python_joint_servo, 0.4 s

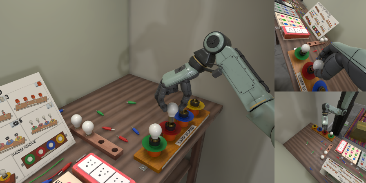R joints 44 0 122 31 -98 -47, 443 -195 1011, 0 0 -100, 97 24 0, 37, tips 20 27 148, 31 83 150, 8 83 150, -13 51 68. Torso joints 787. Base. Camera 347 495 1447, 28 -83 -48, -95 -32 1
arm.servo_j([0.774, -0.004, 2.124, 0.541, -1.716, -0.820])
arm.gripper.move(0.037)
arm.move_thumb(0.020, 0.027, 0.148)
arm.move_index(0.031, 0.083, 0.150)
arm.move_middle(0.008, 0.083, 0.150)
arm.move_ring(-0.013, 0.051, 0.068)
torso.move(0.787)
base.move(0.000, 0.000, 0.000)

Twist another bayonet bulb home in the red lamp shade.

arm.servo_j([0.774, -0.008, 2.098, 0.538, -1.691, -0.834])
arm.gripper.move(0.022)
arm.move_thumb(0.021, 0.044, 0.144)
arm.move_index(0.030, 0.074, 0.148)
arm.move_middle(0.008, 0.075, 0.147)
